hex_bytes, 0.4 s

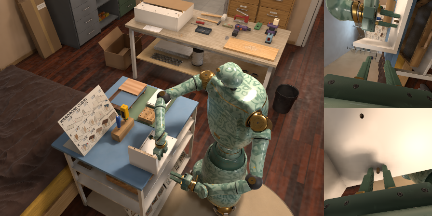R -12 1531 1143, 0 100 -1, 48 1 88, 22. L 61 1490 973, -88 -3 48, -5 100 -2, 34. Base. Camera 1562, 0 69 72, 100 0 0

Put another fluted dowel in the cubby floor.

8058027AE800800800CC1800800800800800800B14800800800
